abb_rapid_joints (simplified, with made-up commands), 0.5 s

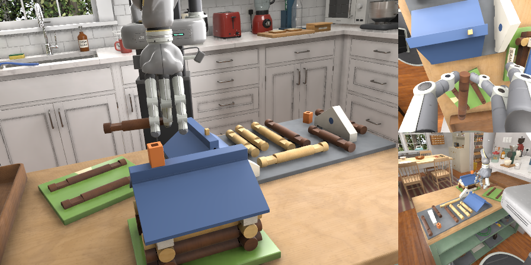R joints -36 40 -34 115 29 38 -41, 557 63 151, 5 -1 -100, 99 13 5, 18, tips 0 -22 175, 30 98 175, 0 20 177, -30 99 175. Torso joints 867. Base. Camera 1346 147 410, -93 -1 -36, 2 100 -7
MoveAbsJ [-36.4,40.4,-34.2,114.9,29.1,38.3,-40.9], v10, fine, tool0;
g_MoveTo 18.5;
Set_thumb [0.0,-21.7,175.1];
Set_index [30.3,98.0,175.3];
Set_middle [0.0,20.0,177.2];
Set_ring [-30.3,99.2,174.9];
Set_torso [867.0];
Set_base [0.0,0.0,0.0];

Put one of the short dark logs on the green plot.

MoveAbsJ [-28.4,51.7,-40.7,99.7,30.7,49.6,-24.9], v300, fine, tool0;
g_MoveTo 3.6;
Set_thumb [0.0,3.6,163.1];
Set_index [30.3,98.1,175.2];
Set_middle [0.0,-19.1,157.2];
Set_ring [-30.3,99.3,174.9];
Set_base [0.2,0.0,0.0];
